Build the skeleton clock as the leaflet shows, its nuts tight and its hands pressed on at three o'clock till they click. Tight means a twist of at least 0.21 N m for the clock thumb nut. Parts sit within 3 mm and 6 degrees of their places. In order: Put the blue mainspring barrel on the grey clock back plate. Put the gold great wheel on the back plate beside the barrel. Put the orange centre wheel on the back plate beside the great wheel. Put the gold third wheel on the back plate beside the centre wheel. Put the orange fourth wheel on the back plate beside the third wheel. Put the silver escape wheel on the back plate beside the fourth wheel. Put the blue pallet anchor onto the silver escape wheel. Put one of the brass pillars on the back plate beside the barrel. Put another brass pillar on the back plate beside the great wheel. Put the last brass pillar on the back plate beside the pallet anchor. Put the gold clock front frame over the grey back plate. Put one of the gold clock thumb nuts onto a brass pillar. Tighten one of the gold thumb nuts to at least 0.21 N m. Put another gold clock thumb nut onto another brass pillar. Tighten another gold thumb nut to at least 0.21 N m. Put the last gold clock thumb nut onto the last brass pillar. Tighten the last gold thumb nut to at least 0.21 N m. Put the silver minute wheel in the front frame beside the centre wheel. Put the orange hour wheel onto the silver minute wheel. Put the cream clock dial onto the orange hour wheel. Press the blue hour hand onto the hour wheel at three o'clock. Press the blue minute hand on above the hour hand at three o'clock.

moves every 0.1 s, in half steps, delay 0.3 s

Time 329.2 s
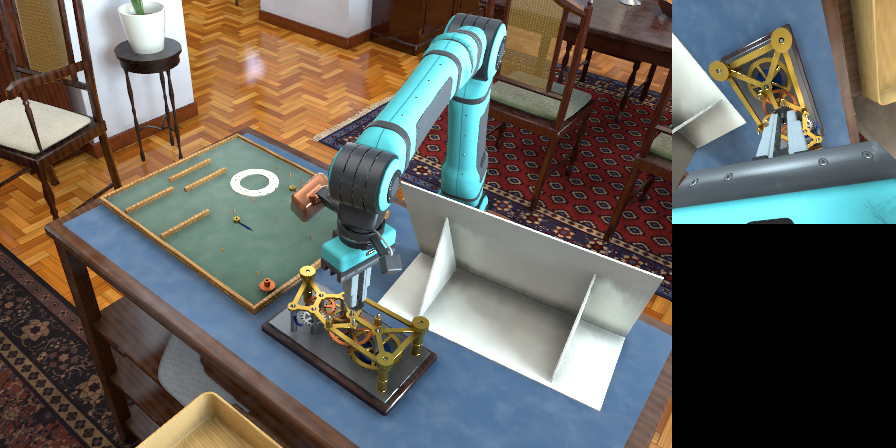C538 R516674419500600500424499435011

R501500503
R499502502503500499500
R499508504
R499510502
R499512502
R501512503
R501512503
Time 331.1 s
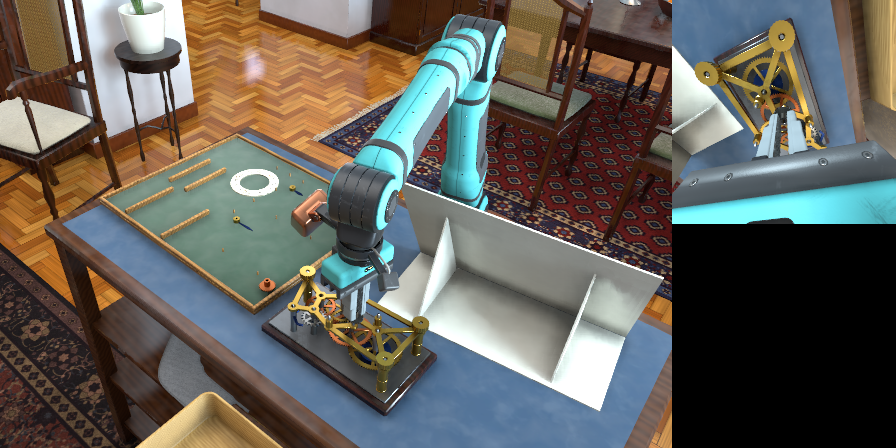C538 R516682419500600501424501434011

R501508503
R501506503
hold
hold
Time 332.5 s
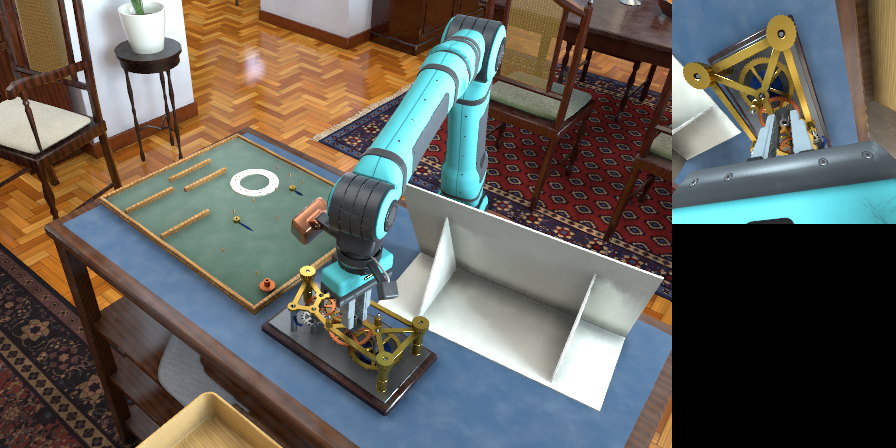C538 R516686419500600500424500434019

R498408506498498499500
R488404515498490499504
R473418527500478500500
R459450543500464500500
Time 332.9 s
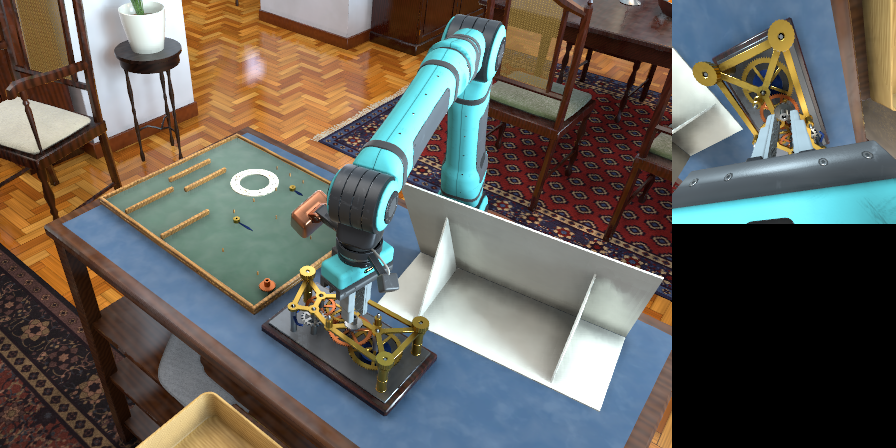C538 R516679419500600500425500434019

R447480553500456500500
R442500560500450500500
R440516561500448500500
R437526562500448500500
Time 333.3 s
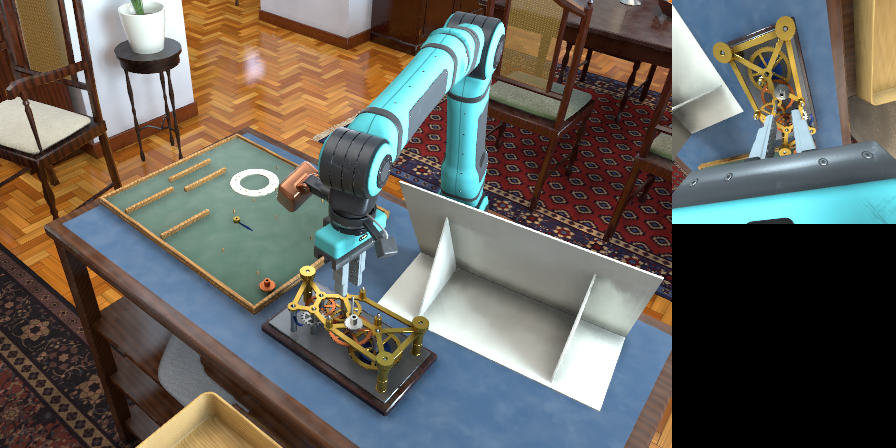C538 R512669423500600500433500426023

R437532562500448500500
R437532562499448502505
R439532563499448502500
R439534563499448502500
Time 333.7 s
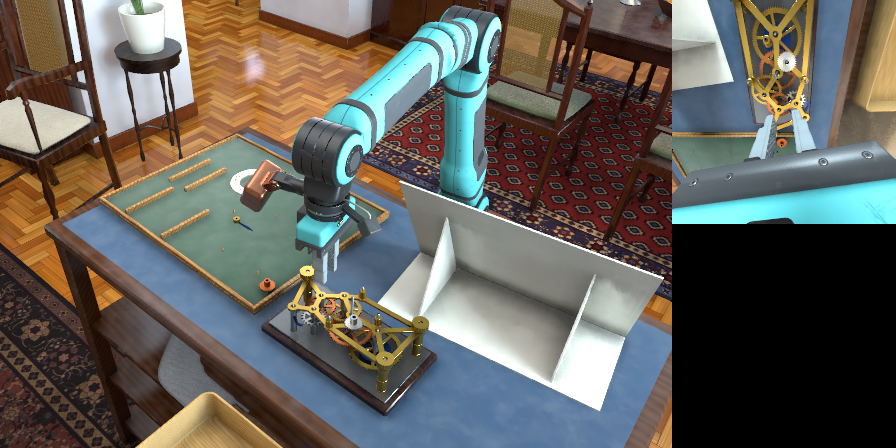C538 R503671432501600500456500410023

R439536563499448502500
R440538561499448502500
R440540561500448500500
R440546561500448500500
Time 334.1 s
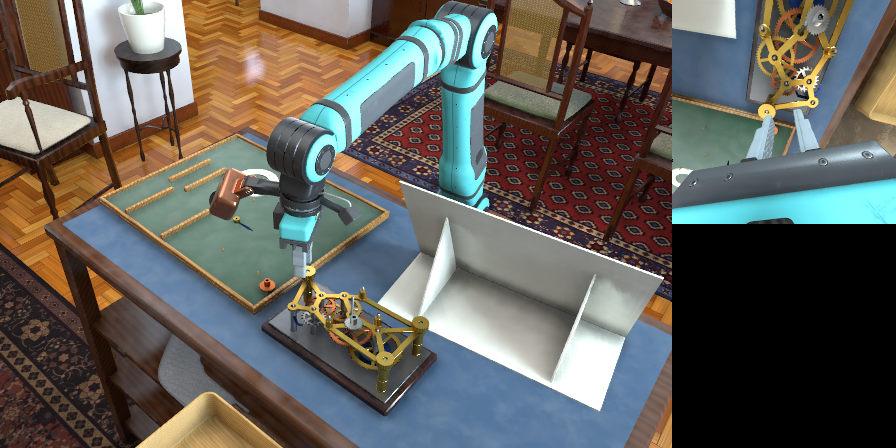C538 R493677442501600500483500401028

R440556561500448500500
R446562555499454502500
R459566543499466502500
R473554528499478502500
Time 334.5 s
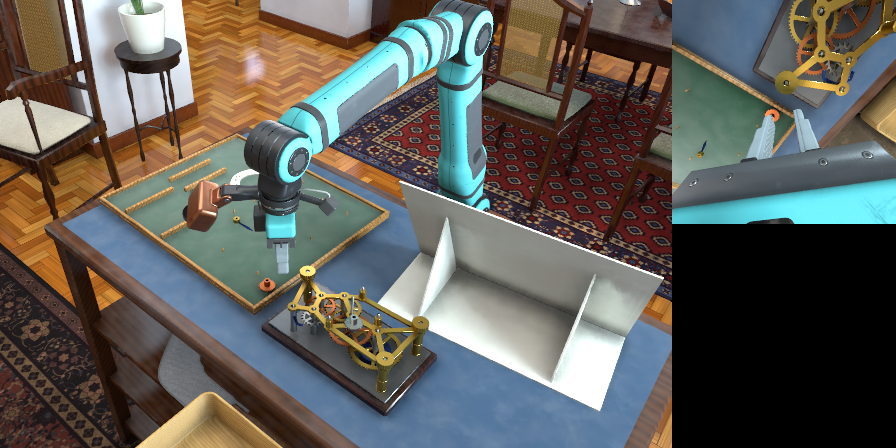C538 R483684451501600500512500401028

R488534515
R495514507
hold
hold
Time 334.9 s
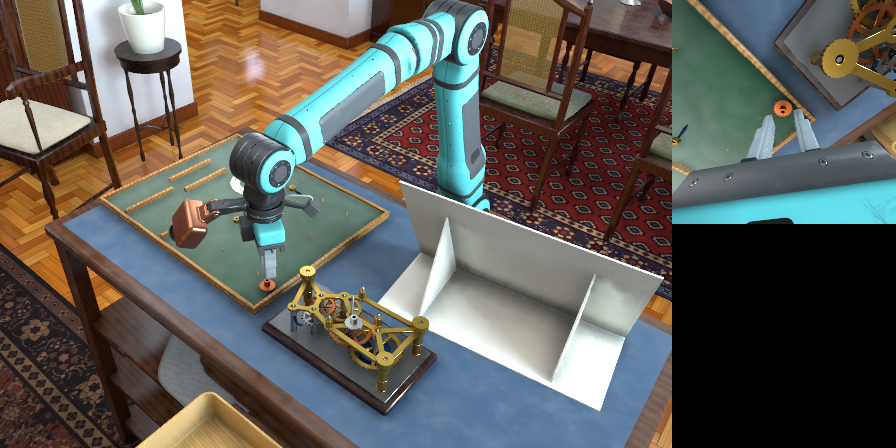C538 R476694458501600500531500405028

R500514500
R499530497
R499542497502500501500
R501540498
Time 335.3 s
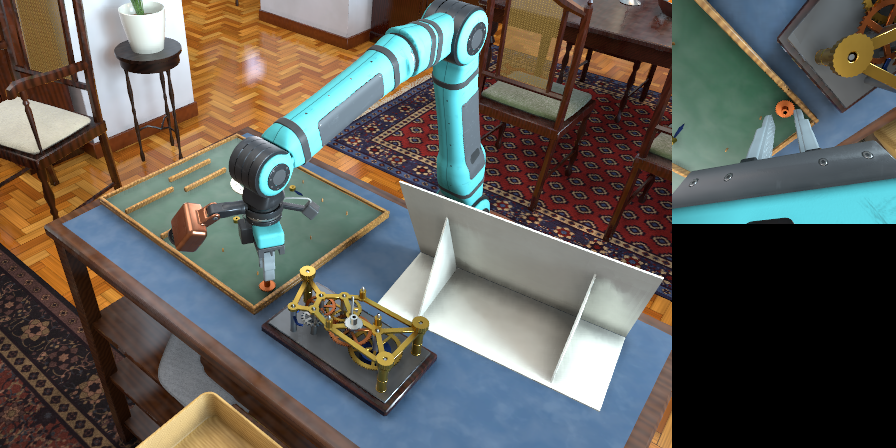C538 R476695458500600500531500405028

R502528501
hold
hold
R502498501499500502472
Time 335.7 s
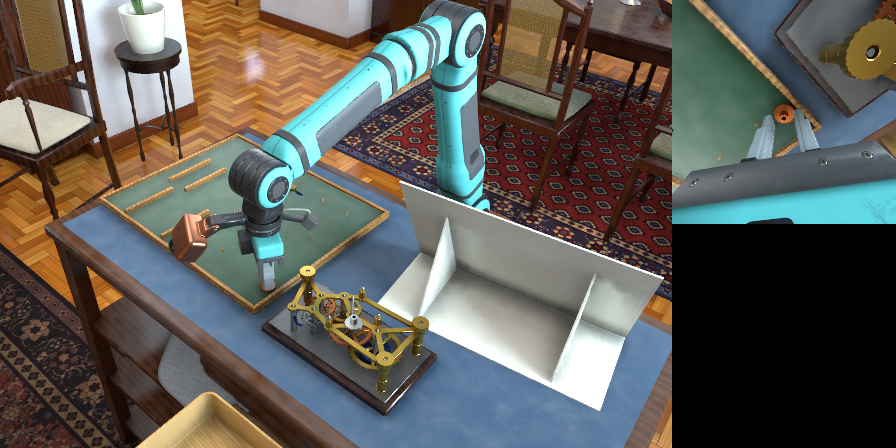C538 R476701458500600501531500405028

hold
hold
hold
R501494503
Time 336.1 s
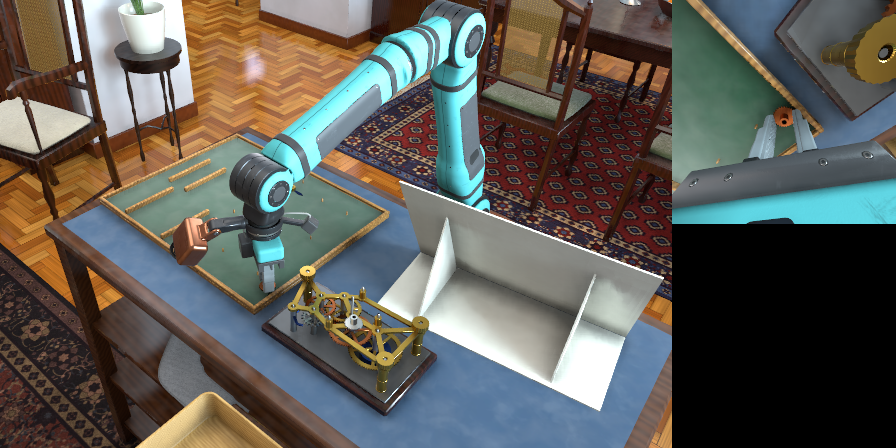C538 R476703458500600501531501405014

R501478503
R502456501
R506424496500496500500
R514400490500490500500
R532396477500478500500
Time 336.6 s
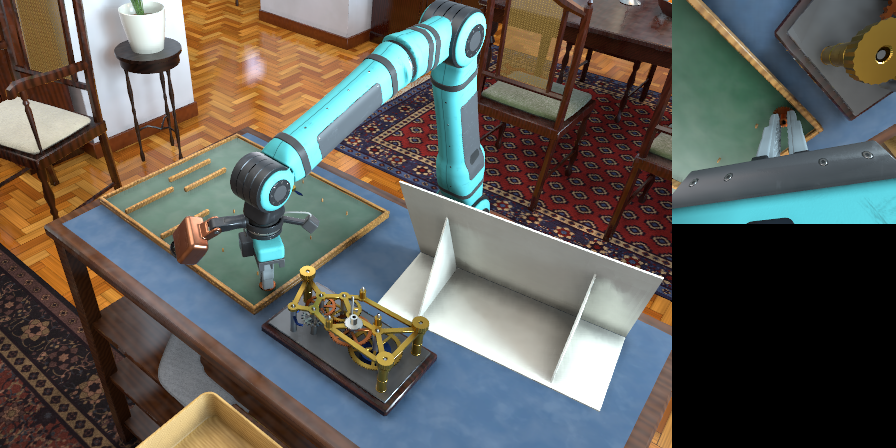C538 R476701458500600500531501405011

R549402464500466500500
R562422452500456500500
R566438447501452498500
R566452447501450498500
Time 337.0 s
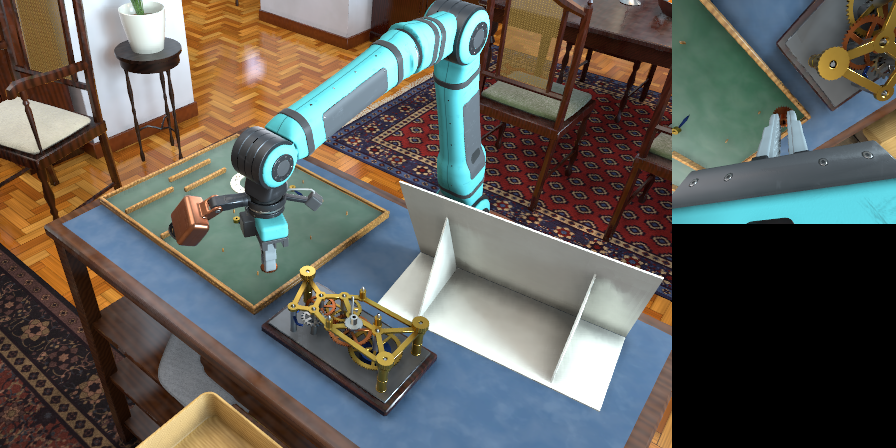C538 R478687456499600500538500407011

R568460448499450497500
R568466446498450499500
R568468446498450499500
R568468446500450500500
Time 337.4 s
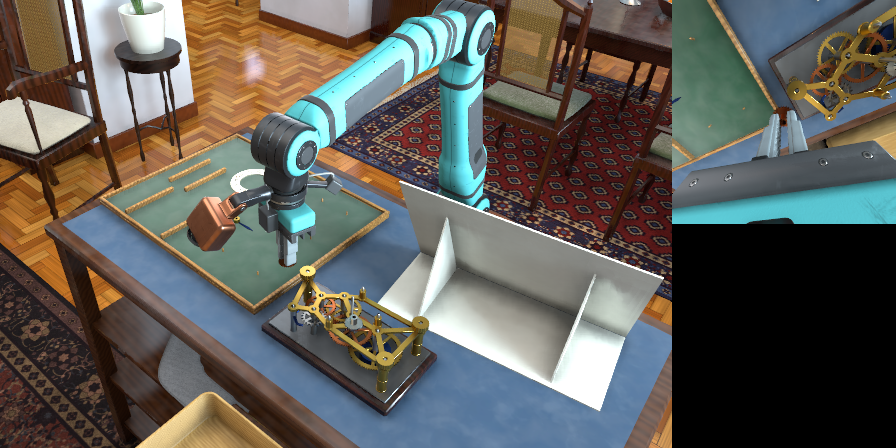C538 R488678448500600501560501420011

R568470448500450500500
R568472448500450500500
R568474448498452499500
R566480447499452497500
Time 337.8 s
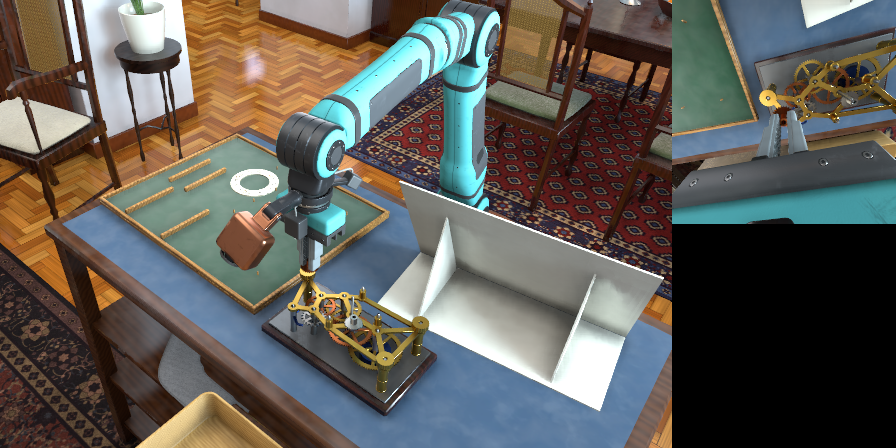C538 R498673439499600500580501439011

R566488447499452497500
R554502456501458498500
R544514467500468500500
R526516482500482500500
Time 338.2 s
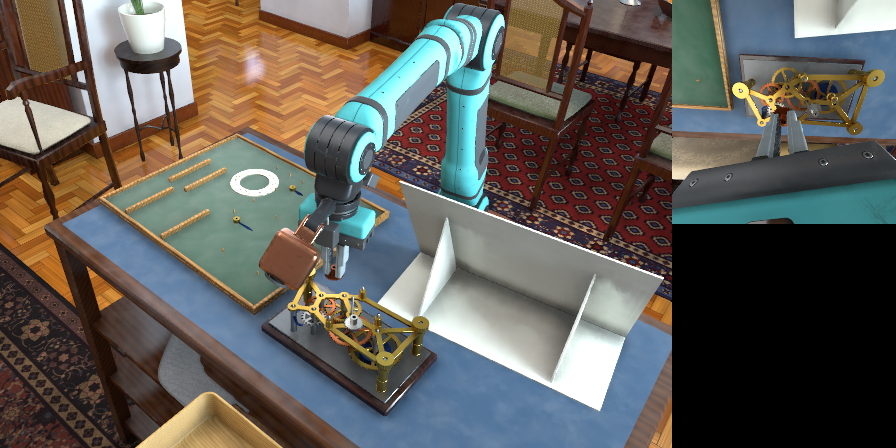C538 R509670431499600500593501462011

hold
hold
hold
hold
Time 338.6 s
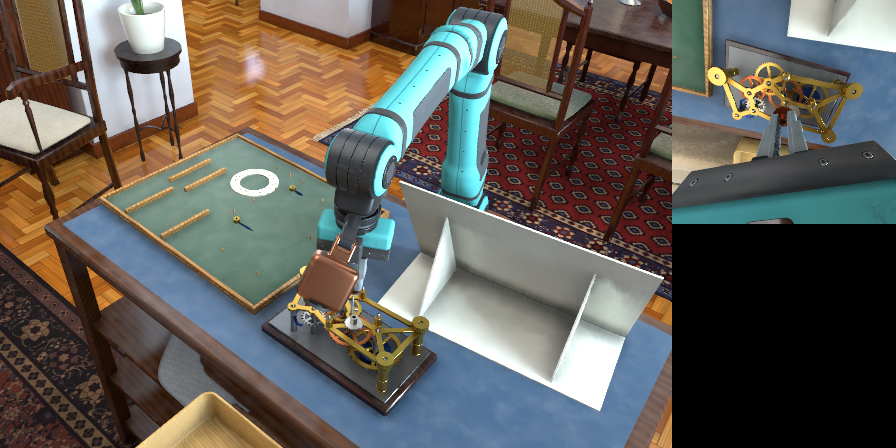C538 R515672425500600501598500479011

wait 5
R501502503498498499500
R501506503
R501510503
R499510502
R499512502
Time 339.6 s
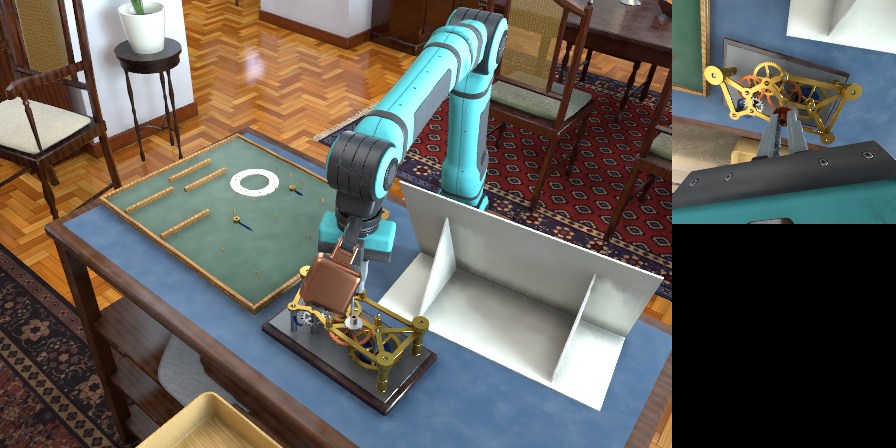C538 R515672425500600500598500480011

R499512502
R501514503
R501514503
R501514503
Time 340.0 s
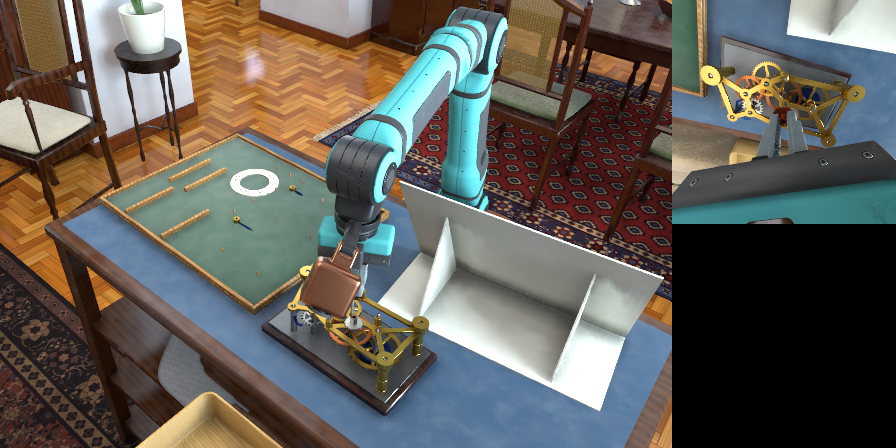C538 R515674425500600500598500480011

R499512502
R499512502
R499512502
R501514503
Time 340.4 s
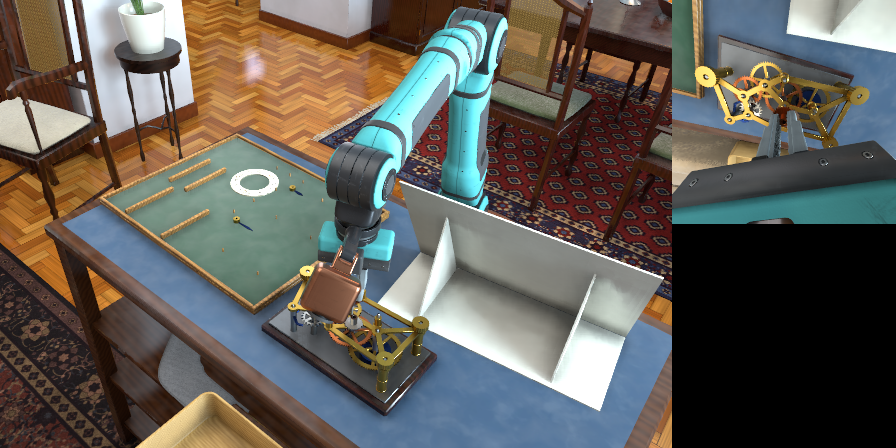C538 R515677425500600500598500480011

R501514503
R501514503
R499514502
R499514502
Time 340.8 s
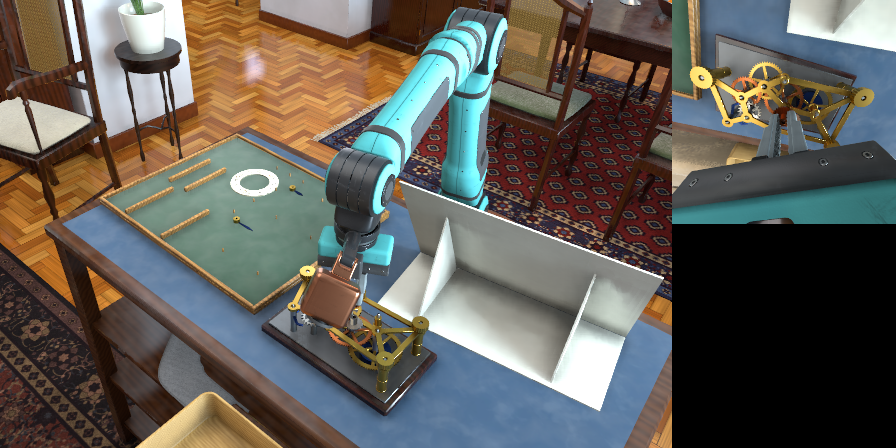C538 R515680425500600500598500480011

R499514502
R501512503
R501510503
R501506503
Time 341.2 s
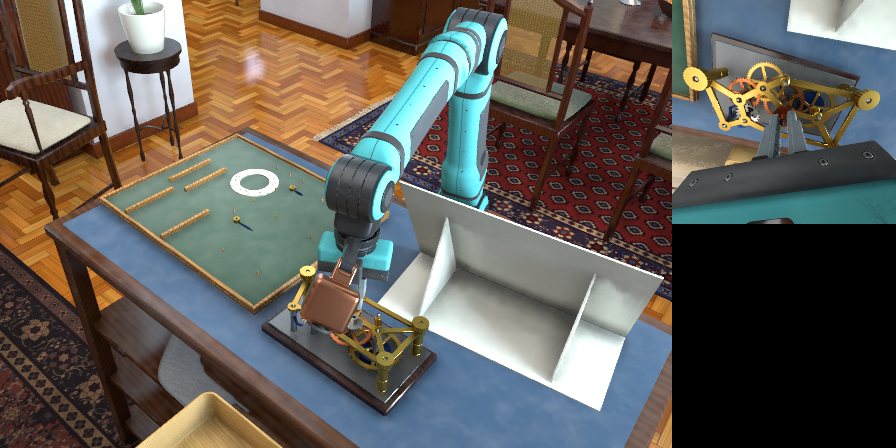C538 R515682425500600500598500480011

R499504502
hold
R499500502
hold
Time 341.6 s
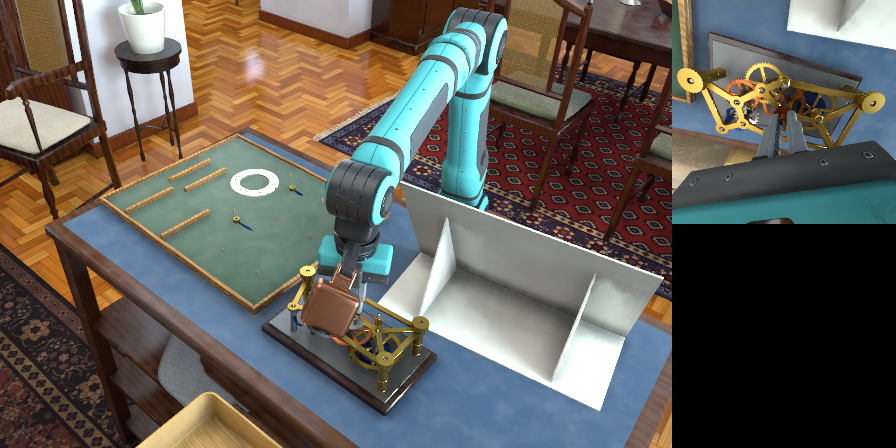C538 R515684425500600500598500480011

hold
R501498503500500500514
R501498503500500500508
hold
hold
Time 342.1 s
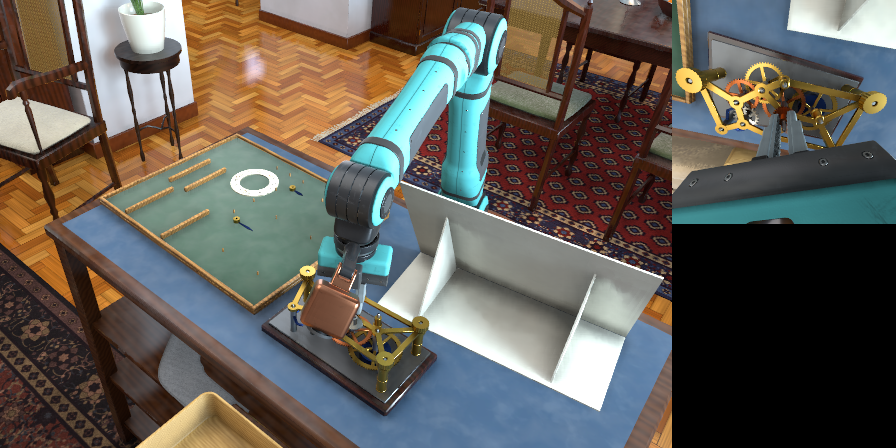C538 R515684425500600500598500480011

R499486502
R499468502
R498440506500502500500
R497416509500504500500
R488412528500514500505
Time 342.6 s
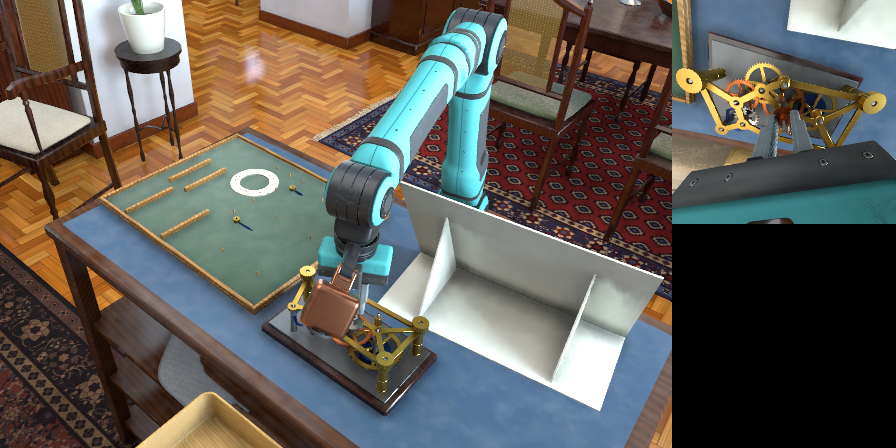C538 R515684425500600500598500480019

R475426553500526500500
R460452575500538500500
R452476593500546500500
R447498600500550500500
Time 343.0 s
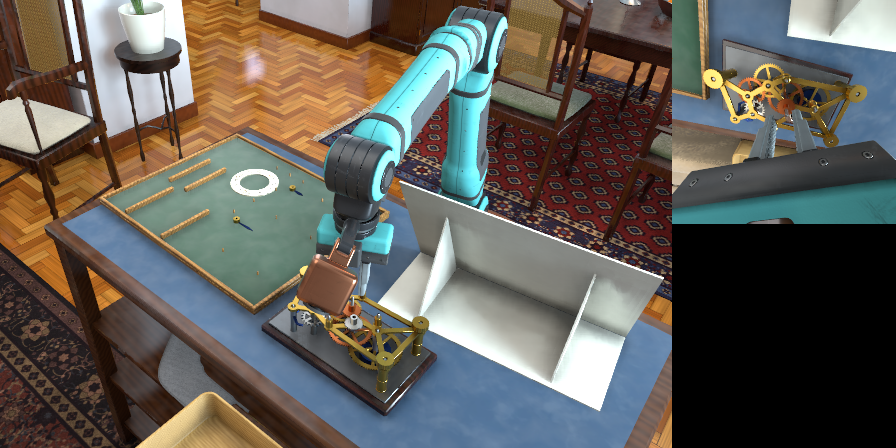C538 R514673427500600500597500476024

R446512604500550500500
R446518604500552500500
R446520604500552500500
R446520604502552501505
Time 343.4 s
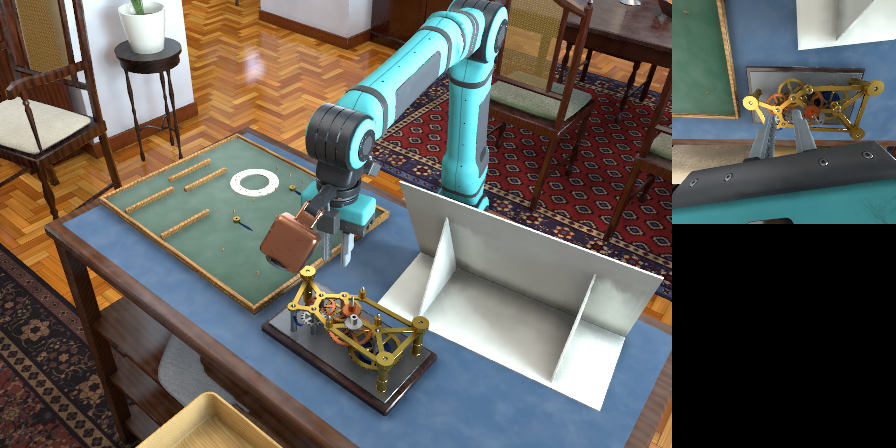C538 R507669440500600499589499454024

R446520604502552501500
R445520606502552501500
R445520606501552503500
R445520606501550503500
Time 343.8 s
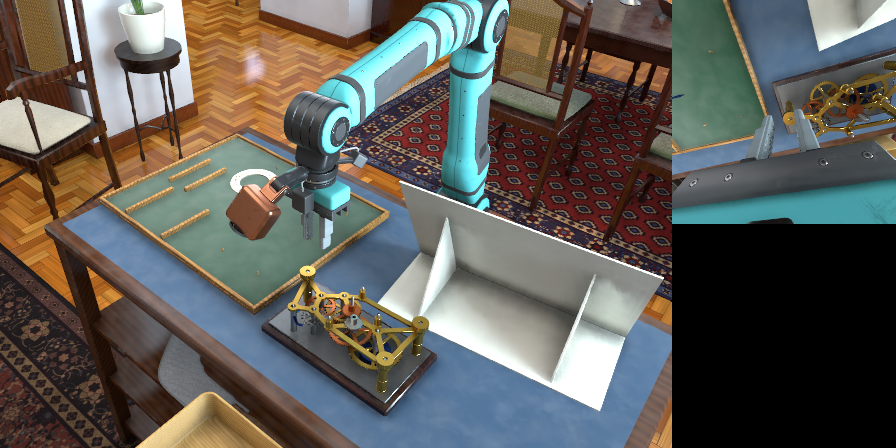C538 R498672456501600499572499431029

R446520604501550503500
R446520604500550500500
R448520604500552500500
R446520604500552500505
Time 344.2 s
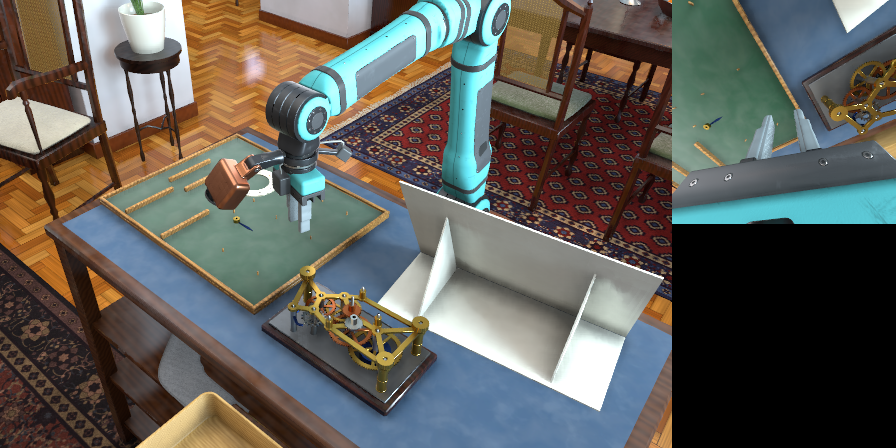C538 R489676474500600499547499412029

R448522604502552501500
R446520604502552501500
R448520603502552501500
R446520602502552501500
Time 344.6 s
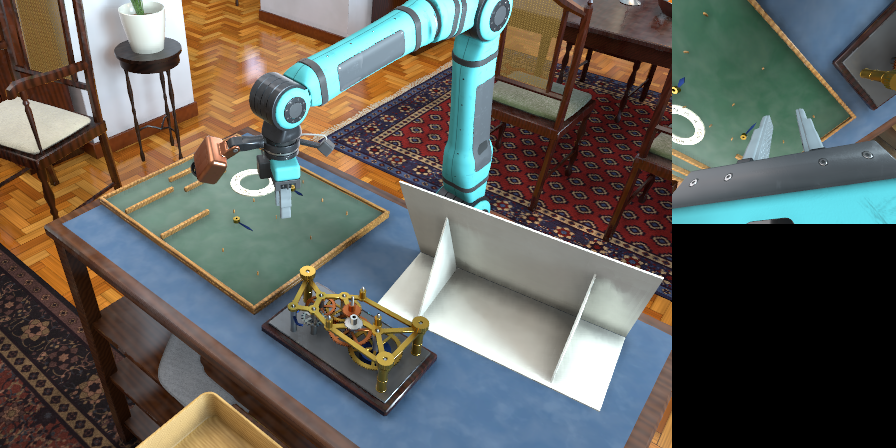C538 R480680490500600499521499402034

R446520602502550501500
R446522604502550501504
R446520604502552501500
R448522604502552501500
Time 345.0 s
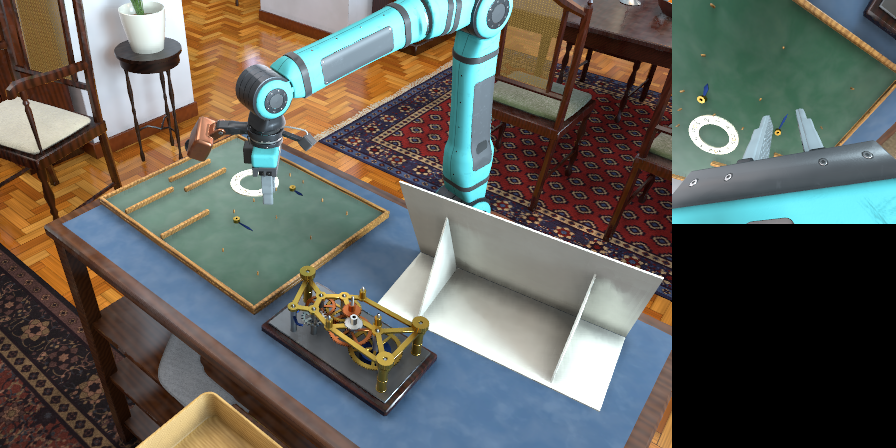C538 R473683504501600499496499400034

R448524603502552501500
R446528602502552501500
R446532602502552501500
R452538593502546501500
